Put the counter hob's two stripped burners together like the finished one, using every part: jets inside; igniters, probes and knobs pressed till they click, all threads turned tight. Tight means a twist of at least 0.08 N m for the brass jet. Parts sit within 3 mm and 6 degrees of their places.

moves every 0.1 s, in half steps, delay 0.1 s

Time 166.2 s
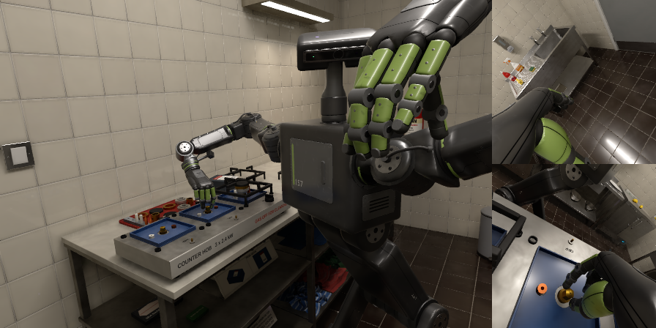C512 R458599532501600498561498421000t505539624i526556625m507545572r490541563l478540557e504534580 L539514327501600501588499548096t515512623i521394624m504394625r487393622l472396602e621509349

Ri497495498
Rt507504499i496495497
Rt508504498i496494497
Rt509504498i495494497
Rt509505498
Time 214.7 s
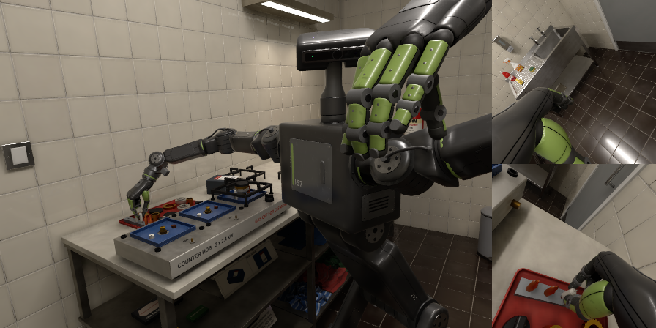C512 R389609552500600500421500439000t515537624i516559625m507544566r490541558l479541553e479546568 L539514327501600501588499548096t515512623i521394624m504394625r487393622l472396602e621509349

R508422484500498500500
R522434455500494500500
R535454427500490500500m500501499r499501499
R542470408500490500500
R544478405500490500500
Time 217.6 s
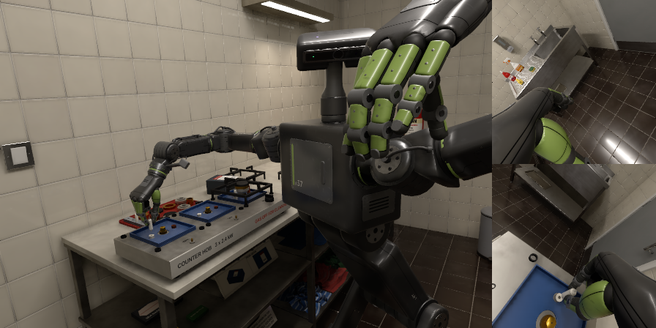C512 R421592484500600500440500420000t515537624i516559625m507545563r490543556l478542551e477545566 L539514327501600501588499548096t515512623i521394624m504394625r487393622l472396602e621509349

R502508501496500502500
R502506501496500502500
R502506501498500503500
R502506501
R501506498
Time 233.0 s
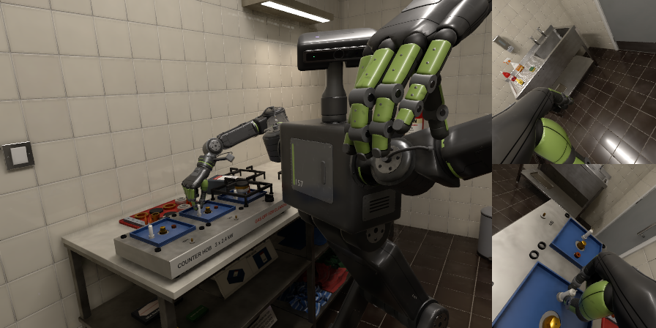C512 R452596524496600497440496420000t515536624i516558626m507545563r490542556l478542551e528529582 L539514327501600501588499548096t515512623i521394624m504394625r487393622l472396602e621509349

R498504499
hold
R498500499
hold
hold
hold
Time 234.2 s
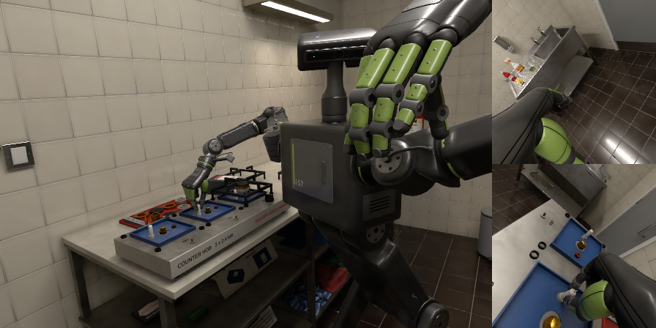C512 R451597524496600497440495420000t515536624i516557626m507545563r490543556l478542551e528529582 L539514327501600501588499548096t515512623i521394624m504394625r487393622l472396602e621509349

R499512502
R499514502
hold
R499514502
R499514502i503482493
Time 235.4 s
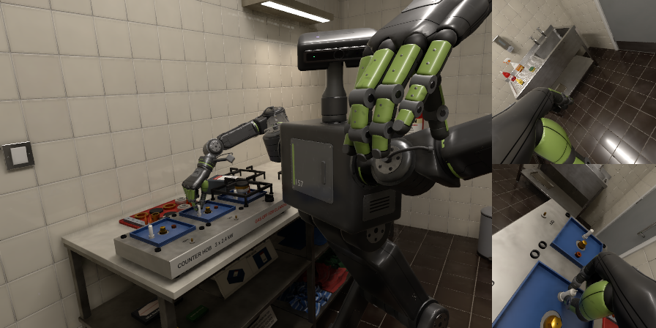C512 R452597524496600497440496420000t515537624i516558625m507545563r490543556l478542551e528529582 L539514327501600501588499548096t515512623i521394624m504394625r487393622l472396602e621509349

hold
R500498500
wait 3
Rt502514495i503484494
Rt501506498i501493498
Rt500499500i500501500
Rt500497500i500503500
Rt500495500i499504500
Rt500492500i499507499m500498503r500498503l501498502
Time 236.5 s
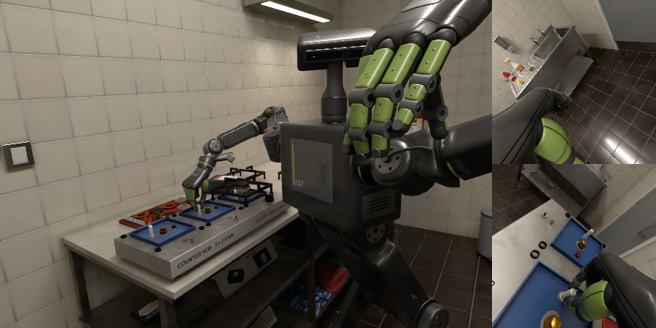C512 R452597525496600497440496420003t515534624i516561626m507545563r490543556l478542551e528529582 L539514327501600501588499547096t515512623i521394624m504394625r487393622l472396602e621509349

Rm500497504r500497504l500499503
Ri500504500m500499507r500498507l501498506
Rl500499504
Rm500500504r500500504
R498498499i500499500m500500502l500500502
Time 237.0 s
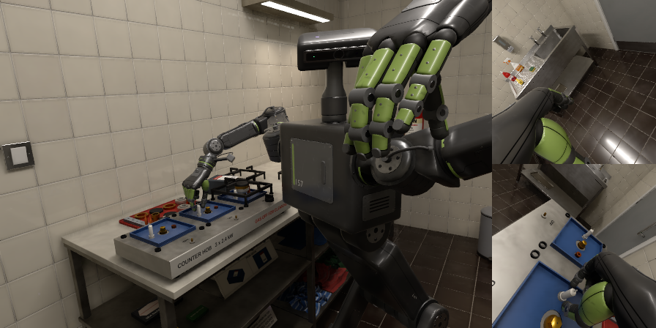C512 R452597525496600497440496420013t515527624i515567625m507543570r490540563l478540557e528529582 L539514327501600501588499547096t515512623i521394624m504394625r487393622l472396602e621509349

R498496499m500500502r500500502
Rm500500502r500500502
R498484499l501500501
R497466501m499501502
R489448502
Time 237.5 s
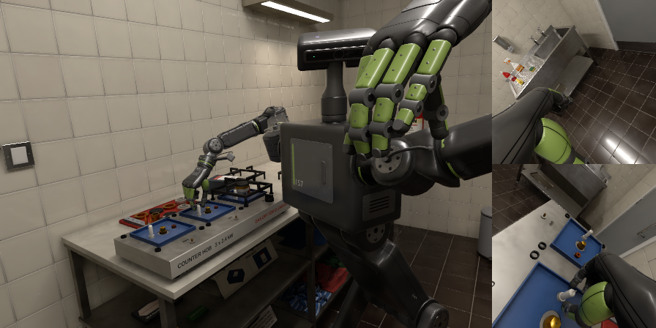C512 R452594525496600497440496420013t515527624i515567625m507542573r490540566l479540559e529528582 L539514327501600501588499548096t515512623i521394624m504394625r487393622l472396602e621509349

R477440507501500498500l500500501
R449460517
R423490527501500498500
R410514530501500498500
R406526532501500498500
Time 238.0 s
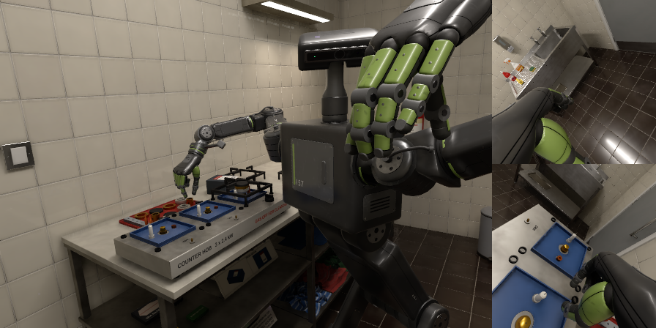C512 R442585528497600498440497420013t515527624i515567625m506543574r490540566l478540560e522530582 L540514327501600501588499548096t515512623i521394624m504394625r487393622l472396602e621509349

R408532532502500497500
R412532529
R414532530
R414532530503502499500
R423528527
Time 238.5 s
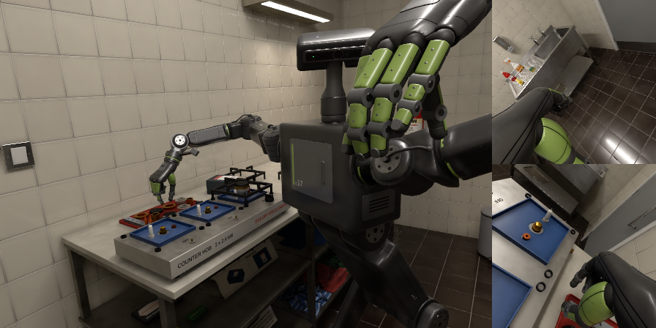C512 R416594537500600498440498420013t515527624i515567625m506543574r490540566l478540560e497537578 L539514327501600501588499547096t515512623i521394624m504394625r487393622l472396602e621509349

R434522522
R450516518502500501500
R466510512
R484504506502500501500
R494500501
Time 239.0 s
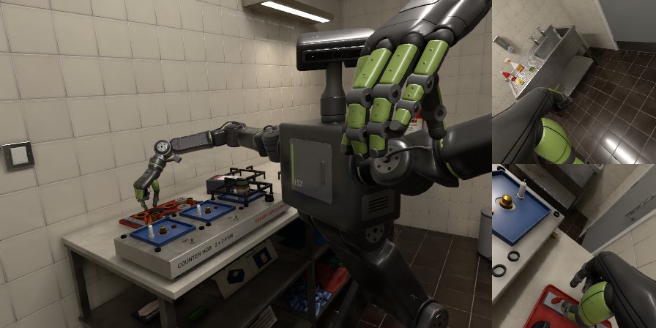C512 R402599542500600499440500420013t515527624i515567625m506543574r490540566l478540560e487541573 L539514327501600501588499547096t515512623i521394624m504394625r487393622l472396602e621509349

hold
hold
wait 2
R503498499
hold
R503498499
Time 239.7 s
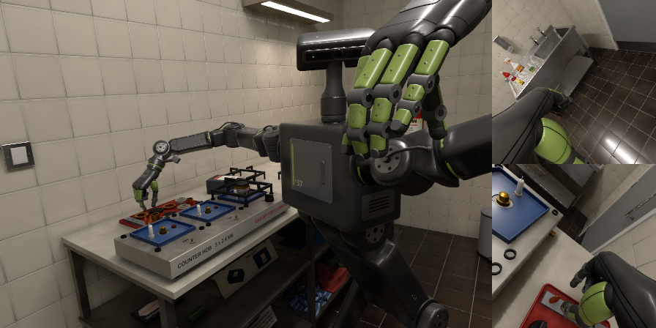C512 R402599542500600500439500420013t515527624i515567625m506543574r490540566l478540560e487541573 L539514327501600501588499548096t515512623i521394624m504394625r487393622l472396602e621509349

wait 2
R500506500
R500516500
R501526498
R501530498
R501530498
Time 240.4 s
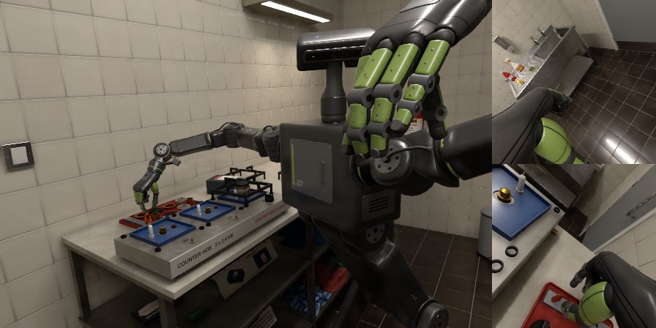C512 R402603542500600500440500420013t515527624i515567625m506543574r490540566l478540560e486542573 L539514327501600501588499548096t515512623i521394624m504394625r487393622l472396602e621509349

R500528500
R501524498
R501516498
R501506498
hold
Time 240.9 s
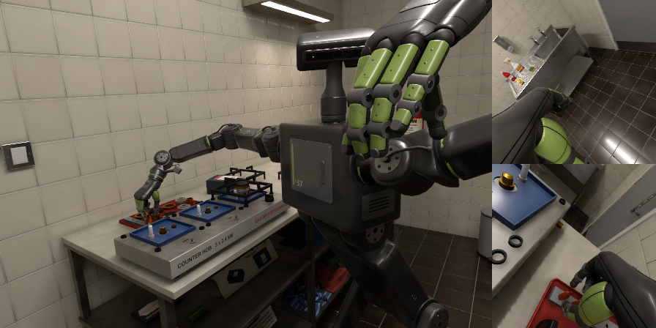C512 R402609542500600500440500420013t515527624i515567625m506543574r490540566l478540560e485542572 L539514327501600501588499548096t515512623i521394624m504394625r487393622l472396602e621509349

hold
Rt500504500i500495500
hold
Rt500504500i500495500
Rt500504500i500494500
Ri500495500
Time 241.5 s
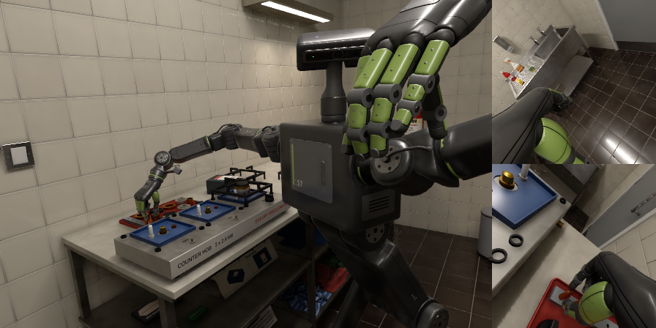C512 R402610542500600500439500420006t515531624i515562626m506543574r490540566l478540560e485542572 L539514327501600501588499548096t515512623i521394624m504394625r487393622l472396602e621509349

Rt500504500i501494500
Rt500504500i501494500
Rt500504500i501494500
Rt500504500i501495499
Rt500501500
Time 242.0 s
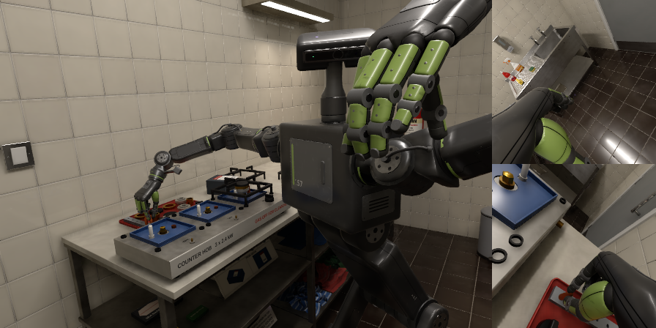C512 R402610542500600500439500420000t515536624i516554626m506543574r490540566l478540560e485542572 L539514327501600501588499548096t515512623i521394624m504394625r487393622l472396602e621509349

Rt501506498i501493497m500500499r500500499l501500499
Rt501510496i501489496m501500497r500500497l501500497
Ri501490496
Rt501510497m500500497r500500497l501500497
Rm500500497r500500497l500500498
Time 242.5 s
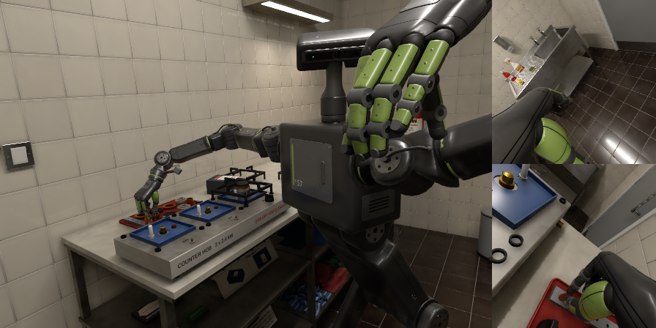C512 R402610542500600500439500420000t515536624i516552625m507543571r490540563l479540557e485542572 L539514327501600501588499548096t515512623i521394624m504394625r487393622l472396602e621509349

Rm500500497l500500498
Rm500500497r500500497l500500498
R500494500
R500478500m500500497r500501497l500501498
R500456500
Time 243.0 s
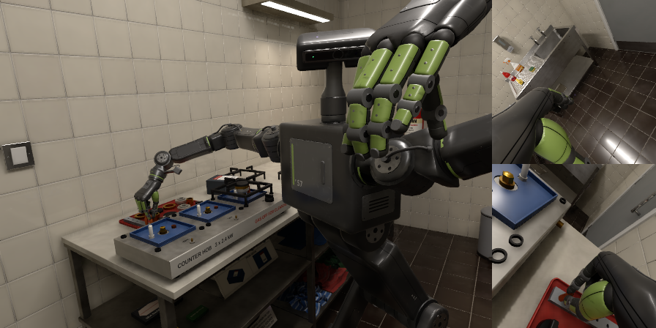C512 R402609542500600500440500420000t515536624i516552625m506544567r490540560l479540554e485542572 L539514327501600501588499548096t515512623i521394624m504394625r487393622l472396602e621509349

R502434497m500500497r500501498l500501498
R508420488500498500500
R526424467501494498500
R545438441500488500500t502510497m500501498r500501499l500501499
R556456424500486500500
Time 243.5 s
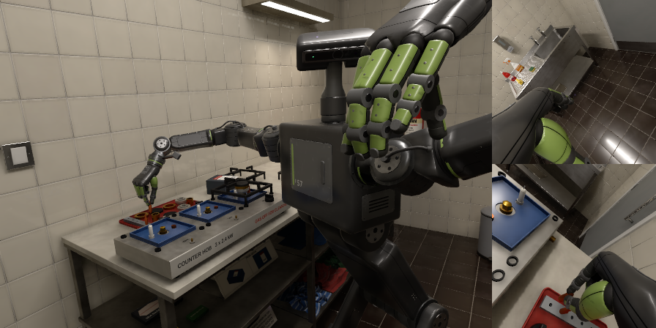C512 R404593539500600500441500419000t515537624i516552625m506544564r490541557l478541552e488540574 L539514327501600501588499548096t515512623i521394624m504394625r487393622l472396602e621509349

R560468417500484500500
R561478413500484500500r499501499
R560484410498486499500
R562488414498486499500e502506504
R565490418498486499500
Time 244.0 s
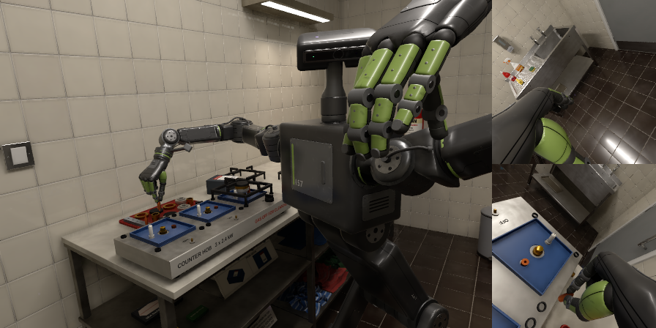C512 R421585515500600500454500411000t515537624i516552625m506545562r490542556l478542551e494538576 L539514327501600501588499548096t515512623i521394624m504394625r487393622l472396602e621509349

R559498431500488500500
R549510446501490498500
R532518466498492499500
R516522482498496499500
R506516494
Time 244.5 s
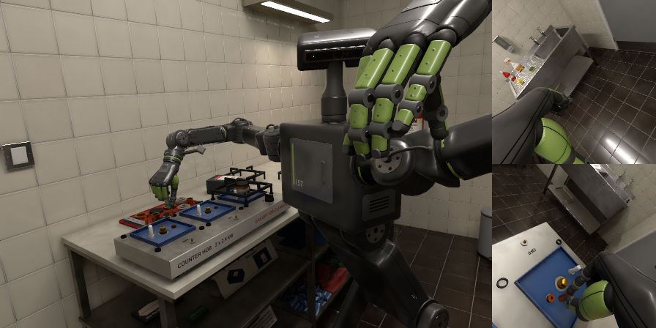C512 R433587501500600501462500408000t515537624i516552625m506545562r489542556l478542551e493539576 L539514327501600501588499548096t515512623i521394624m504394625r487393622l472396602e621509349

R501506498
hold
hold
R498500499
R498504499501500498500
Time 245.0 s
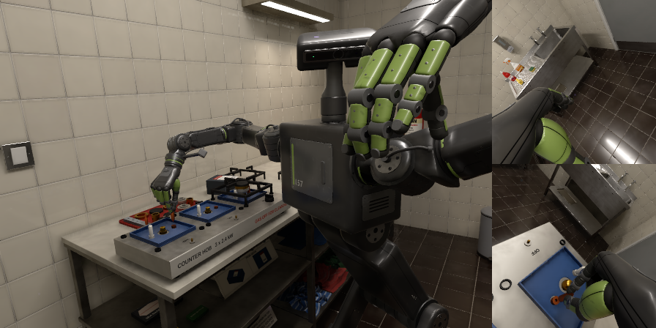C512 R434589500500600500462500407000t515537624i516552625m506545562r489542556l478542551e493539576 L539514327501600501588499548096t515512623i521394624m504394625r487393622l472396602e621509349

R498506499502500494500
R498508499502500494500
R498508499
R499506502501500498500
R500504500
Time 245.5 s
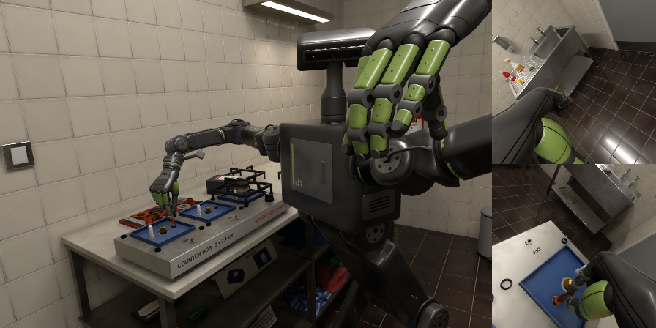C512 R434591500504600501462503407000t515537624i516552625m506545562r489542556l478542551e491539575 L539514327501600501588499548096t515512623i521394624m504394625r487393622l472396602e621509349

R500506500
R500508500
R500506500
hold
R502502501
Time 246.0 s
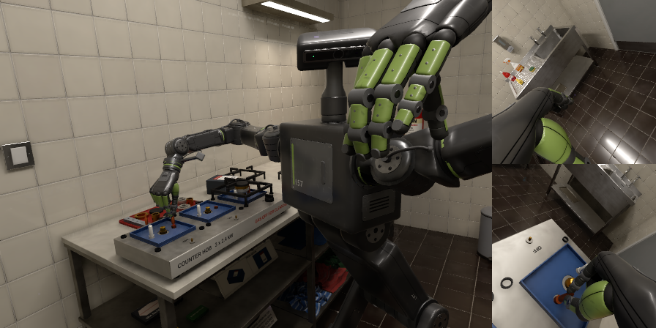C512 R434592500504600502462503407000t515537624i516552625m506545562r489542556l478542551e491539575 L539514327501600501588499548096t515512623i521394624m504394625r487393622l472396602e621509349

hold
hold
R500502500
R500506500
R500510500
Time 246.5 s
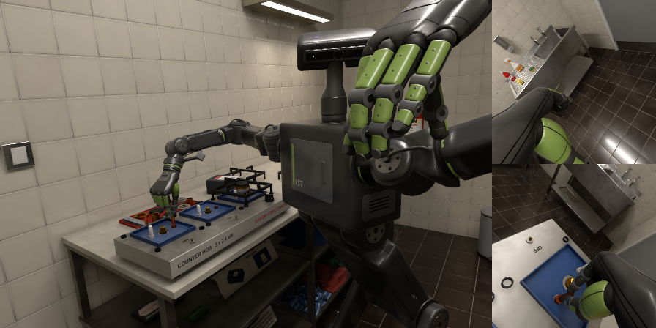C512 R434593500504600501462503407000t515537624i517552625m506545562r489542556l478542551e491539575 L539514327501600501588499548096t515512623i521394624m504394625r487393622l472396602e621509349

R501512503
R501512503i501492498r500501500
R501514503
R501516503
R502516504i502490496
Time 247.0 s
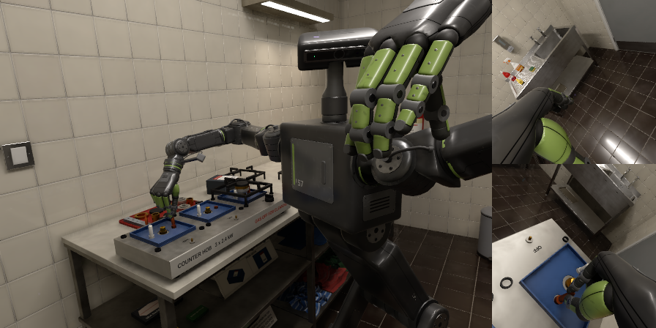C512 R433593500503600501462502407000t515538624i516553626m506545562r490543556l478542551e491539575 L539514327501600501588499548096t515512623i521394624m504394625r487393622l472396602e621509349

hold
R501516506
R501516506
hold
hold
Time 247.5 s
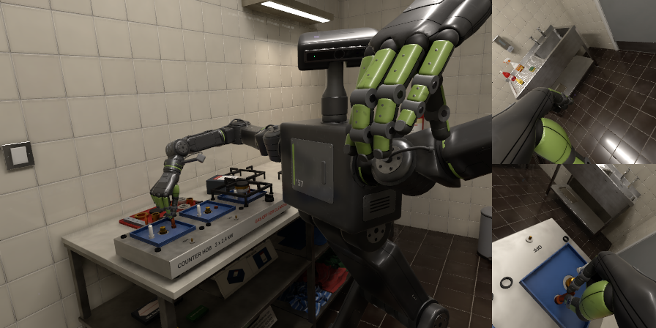C512 R434594500503600501462502407000t515538624i517553626m506545562r490543556l478542551e491539575 L539514327501600501588499548096t515512623i521394624m504394625r487393622l472396602e621509349

R503518507
R503522507
R505524508
R503526507
R502528508
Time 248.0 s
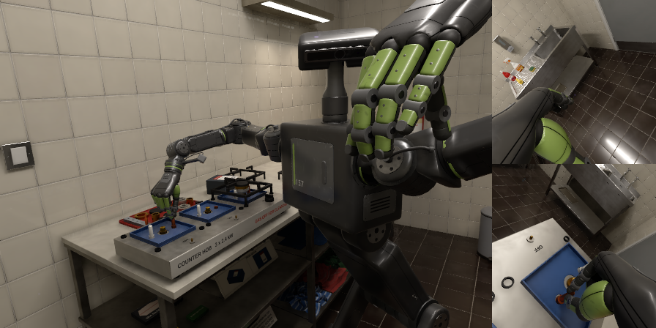C512 R434594500503600501462502408000t515538624i517553626m506545562r490543556l478542551e492539576 L540514326501600501588499548096t515512623i521394624m504394625r487393622l472396602e621509349

hold
R500524507
R501526506
R503528507
Rt501506498i501492497m500500501
Rm500500502r500499501l501499501
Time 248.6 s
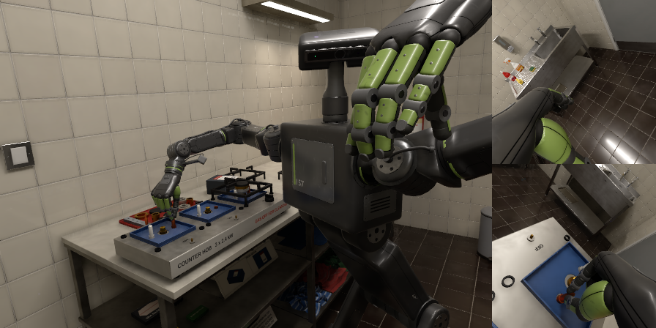C512 R434595500502600500462501408000t514537624i517552625m506545562r490543556l478542551e492539576 L540514326501600501588499548096t515512623i521394624m504394625r487393622l472396602e621509349

hold
Rm500500502r500499502l501499502
hold
hold
R500528504
R499526502
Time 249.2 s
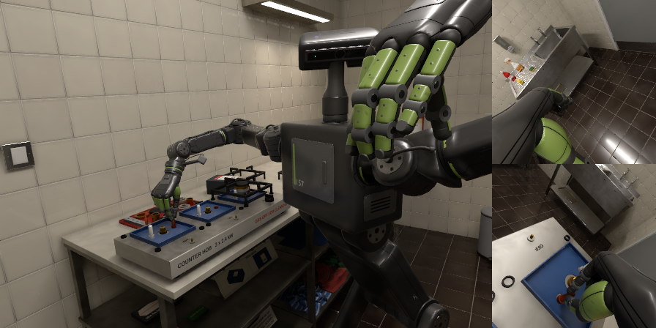C512 R434595500502600500462501408000t514536624i517552625m506545565r490542558l479541553e492539576 L540514326501600501588499548096t515512623i521394624m504394625r487393622l472396602e621509349

R499518502
R499508502
R498502499
R498496499
Rt501509498i501492498
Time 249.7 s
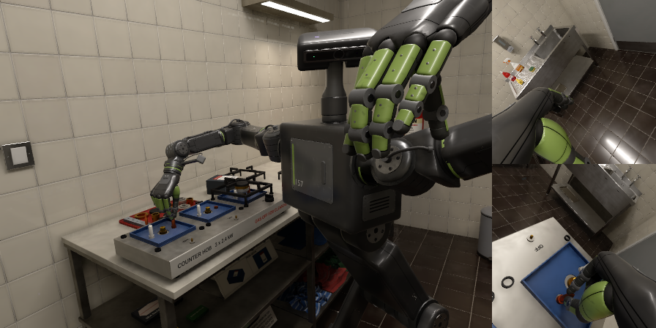C512 R434595500504600502462503407000t515535624i517551625m506545565r490542558l479541553e491539575 L539514327501600501588499547096t515512623i521394624m504394625r487393622l472396602e621509349

Rt501511497i501491497r500501499
Rm500500499l500501499
hold
Rm500500498r500501498l500501498
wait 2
R497500501
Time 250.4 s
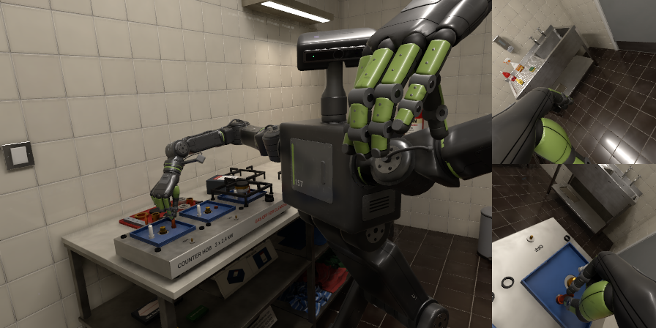C512 R434594500504600501462503407000t515535624i517551625m506545563r490543556l478542551e491539575 L539514327501600501588499548096t515512623i521394624m504394625r487393622l472396602e621509349

hold
hold
R498498499
R498496499
hold
R498496499
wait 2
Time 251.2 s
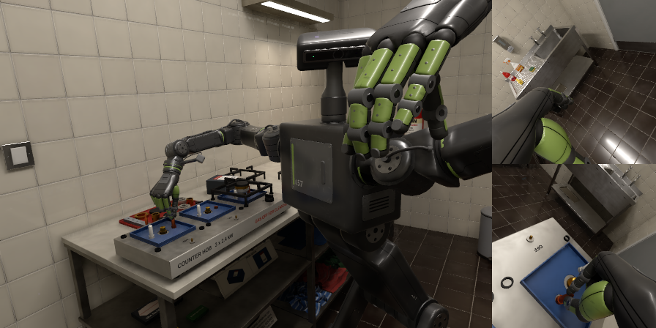C512 R434594500504600502462503407000t515535624i517551625m506545563r490543556l478542551e491539575 L539514327501600501588499547096t515512623i521394624m504394625r487393622l472396602e621509349

Rt501506498i501496498
Rt501500500i500499500
Rt500498500i500502500
Rt500496500i500504500
Rt500490499i499514499m500499503r500499502l500499501
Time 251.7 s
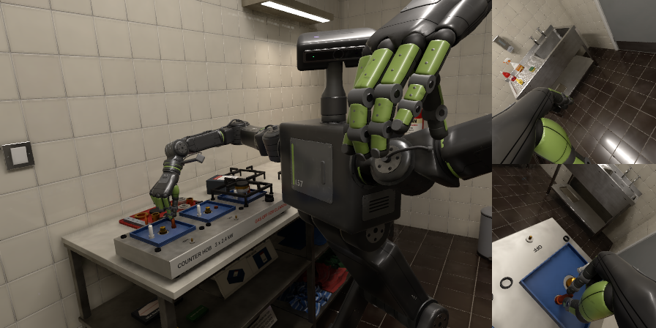C512 R433594500504600501462503407001t515532625i517551626m506545563r490543556l478542551e491539575 L539514327501600501588499548096t515512623i521394624m504394625r487393622l472396602e621509349

Rt500490499i497521499m500500506r500500504l501497503
Rt500496500i498514498m500499507r500499505l500499504
Rt500501501i499505500m500500504r500499503l500499503
Ri500498501m500500502r500497504l500501504
Rt500502500m500500502r500498504l501499504
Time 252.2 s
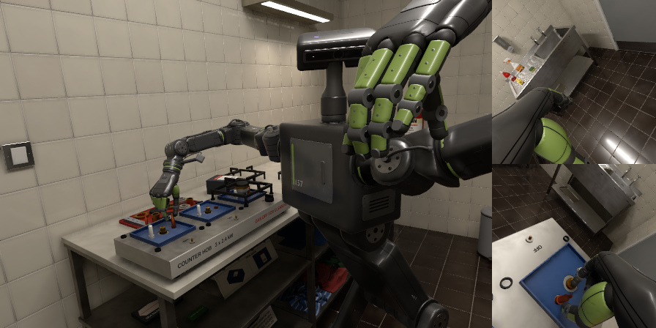C512 R433594500504600502462503407015t515526625i515568626m507544570r490541562l478540555e491539575 L539514327501600501588499548096t515512623i521394624m504394625r487393622l472396602e621509349

Rl501499504
Rm500500502r500500502
R500488500m500500502r500500502
R499470502m500500502
R489454510500502500500
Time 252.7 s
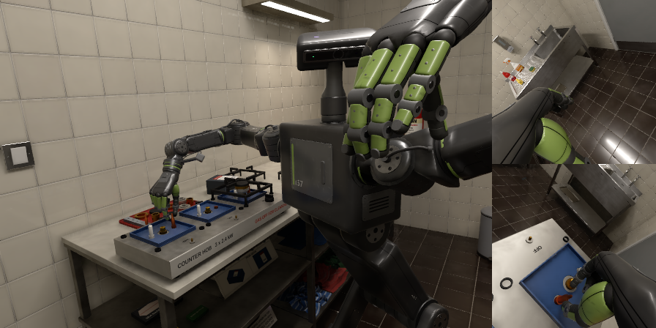C512 R433591500504600501462503407013t515527624i515567626m507543573r490540566l479539559e491539575 L539514327501600501588499547096t515512623i521394624m504394625r487393622l472396602e621509349

R473452528500506500500
R455466547501508503500
R441494567501510503500
R435516575499512502500
R437528580499512502500
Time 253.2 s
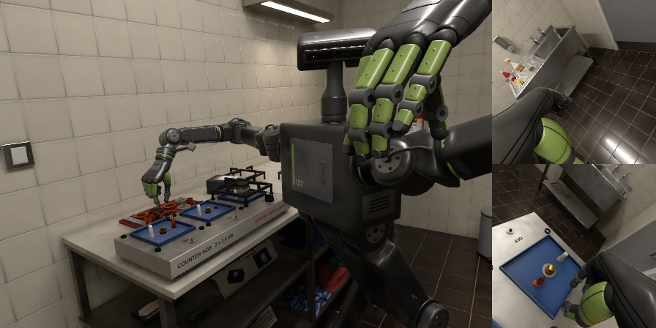C512 R421586513503600501455502411013t515527624i515567626m507543574r490540566l479539559e491539575 L539514327501600501588499548096t515512623i521394624m504394625r487393622l472396602e621509349

R439530580501512503500
R441532581501512503500
R441532581501512503500
R439530580501512503500
R444528573501512503500
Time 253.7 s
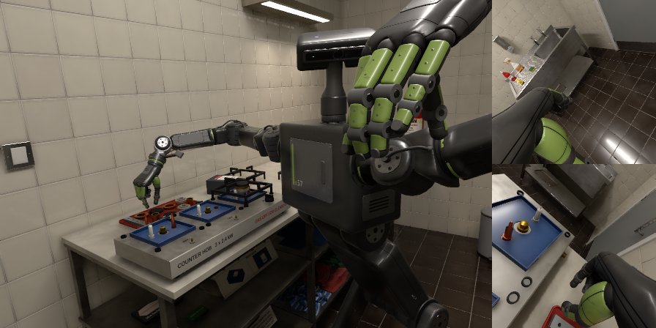C512 R405595535501600500446501416013t515527624i515567626m507543574r490540566l479539559e487541573 L539514327501600501588499548096t515512623i521394624m504394625r487393622l472396602e621509349

R450524563501510503500
R460516548502508501500
R471512534502506501500
R485506519
R496500507
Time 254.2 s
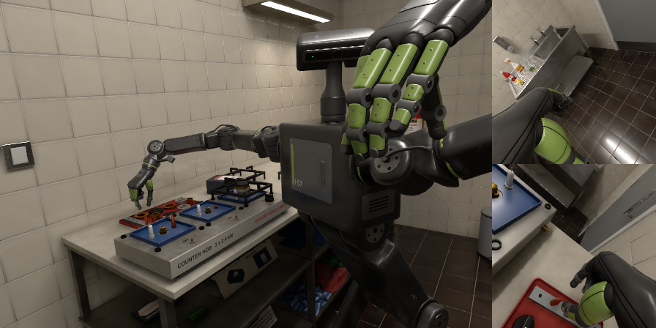C512 R395599547500600500440500420013t515527624i515567626m507543574r490540566l479539559e481544569 L539514327501600501588499547096t515512623i521394624m504394625r487393622l472396602e621509349

hold
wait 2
R500498500
R500500500
R501508498
R503516499
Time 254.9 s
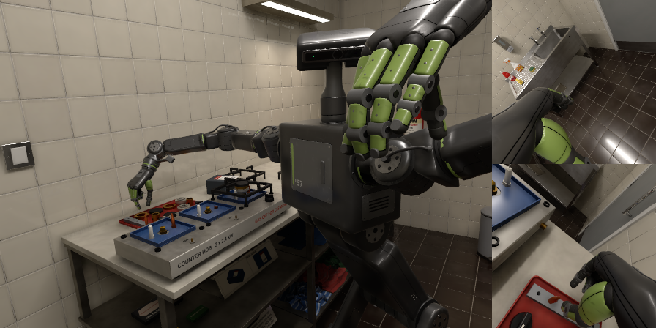C512 R395600547500600500440500420013t515527624i515567626m507543574r490540566l479539559e481544569 L539514327501600501588499548096t515512623i521394624m504394625r487393622l472396602e621509349

R503522499
R502526501
R503530499
R500528500
R501524498
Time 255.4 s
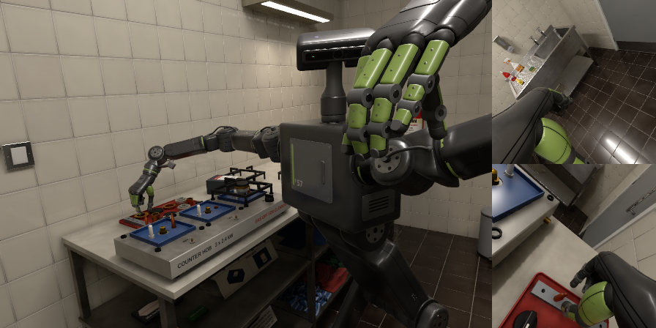C512 R395607547500600500440500420013t515527624i515567626m507543574r490540566l479539559e480545569 L539514327501600501588499548096t515512623i521394624m504394625r487393622l472396602e621509349

R501514498
R501506498
hold
hold
hold
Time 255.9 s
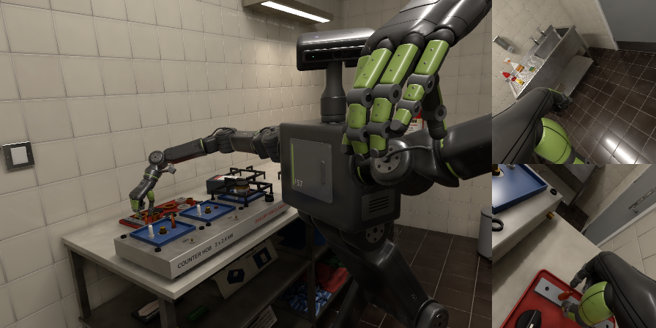C512 R395610547500600500440500420013t515527624i515567626m507543574r490540566l479539559e480545568 L539514327501600501588499548096t515512623i521394624m504394625r487393622l472396602e621509349

hold
hold
R503496499
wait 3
Rt500505500i501493500
hold
Ri501493499
Rt500504500i500493499
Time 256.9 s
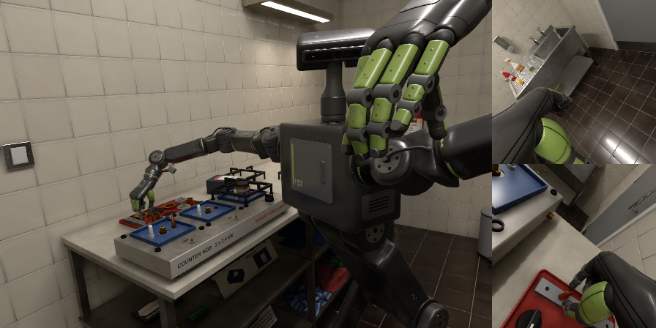C512 R395610547500600500440500420006t515531624i516561626m507543574r490540566l479539559e480545569 L539514327501600501588499548096t515512623i521394624m504394625r487393622l472396602e621509349

Rt500504500i500494500
Rt500504500
Rt500504500i501495500
Rt500505500i501495499
Rt500501499i500497499
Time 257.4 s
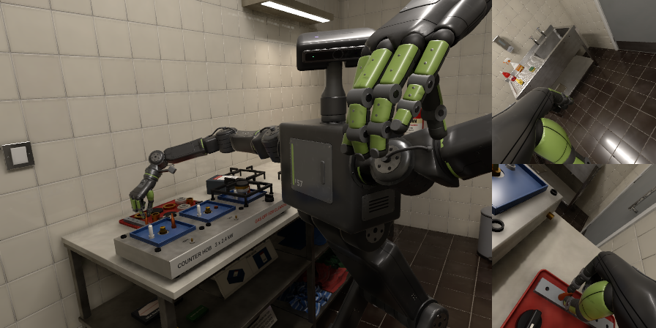C512 R395610547500600500440500420000t515536625i516554626m507543574r490540566l479539559e480545569 L539514327501600501588499548096t515512623i521394624m504394625r487393622l472396602e621509349

Rt501506498i501493498m500500499r500500499l500500499
Rt501510496i502490496m500500497r500500497l500500497
Ri502490496l501500497
Rt501511497i502489496m500500497r500500497
Rm500500497r500500497l501501497
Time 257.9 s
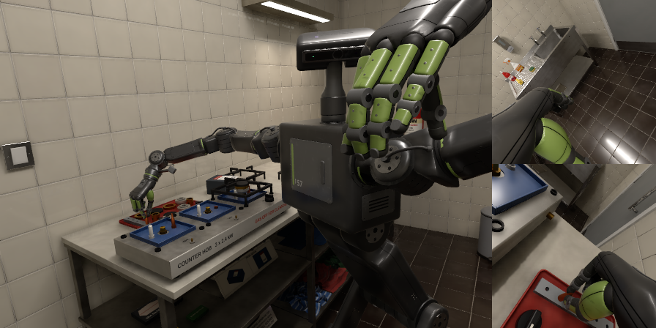C512 R395610547500600500440500420000t515537624i517553626m507543571r490540564l479539557e480545569 L539514327501600501588499548096t515512623i521394624m504394625r487393622l472396602e621509349

Rm500500497r500500497
Rm500500497r500500497
Rm500500497r500500497l500500498
R503486499
R503468499m500500497r500501498l500501498
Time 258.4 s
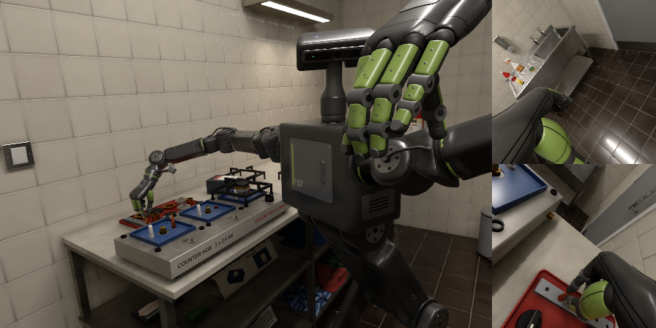C512 R395610547500600500440500420000t515537624i517553626m507544566r490540559l479540553e480545569 L539514327501600501588499548096t515512623i521394624m504394625r487393622l472396602e621509349

R511448498500496500500
R528432497500488500500
R553432496498480499500t502510497m500501499r499501499l500501499
R580442494498472499500
R598454492500468500500e568478534
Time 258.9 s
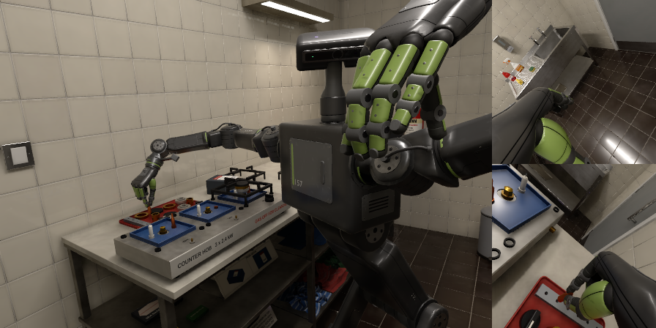C512 R403595546500600500449500414000t515537624i517553626m507544563r490541557l479541551e488540574 L539514327501600501588499547096t515512623i521394624m504394625r487393622l472396602e621509349

R605460491500468500500m500501499r500501499e572482532
R606466490499468497500e569482525
R606472490499468497500e571484522
R606480490499466497500e572486518
R609484489498466499500
